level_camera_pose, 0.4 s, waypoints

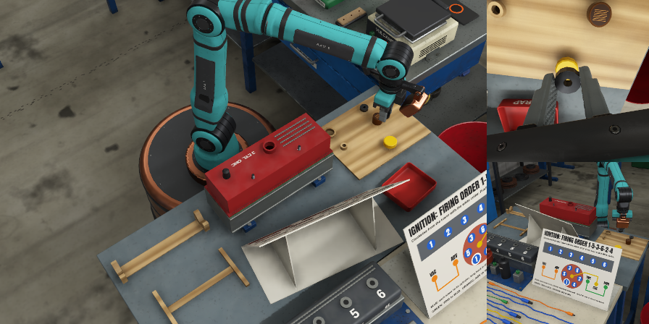R 330 1420 1176, 1 100 0, 56 0 83, 26. Camera 1553, -6 81 58, 100 7 0
R583855544501600500556500583026

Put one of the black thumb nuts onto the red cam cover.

R553837526500600500528500596001
